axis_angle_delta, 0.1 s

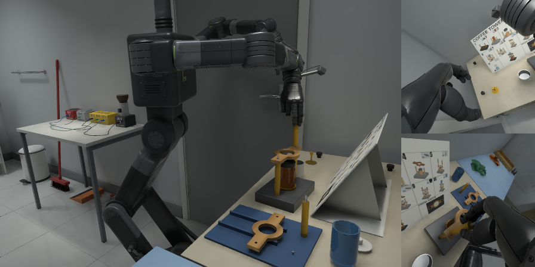R 468 -9 260, 3 0 -100, -4 -100 -1, 9, tips 16 34 125, 24 57 126, 6 59 125, -10 42 56, -22 42 51. L 450 289 417, 0 0 -100, -95 30 0, 70, tips 15 -4 124, 24 -89 126, 6 -90 126, -10 -40 66, -22 -39 59. Base. Camera 369 -1037 503, -23 94 -27, 97 23 -5

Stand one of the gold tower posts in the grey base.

right position: 0.0 -0.1 0.0; rotation: -0.01 0.01 -1.00 8.0; gripper: 0.0; thumb: 0.1 1.4 -0.4; index: -0.1 -0.6 -0.3; middle: 0.0 -0.6 -0.2; ring: 0.0 -0.1 0.1; little: 0.1 0.0 0.0
left position: 0.0 0.0 0.0; gripper: 7.1; thumb: 0.0 0.0 0.0; index: 0.0 0.0 0.0; middle: 0.0 0.0 0.0; ring: 0.0 0.0 -0.1; little: 0.0 0.0 0.0
base: 0.0 0.0 0.0
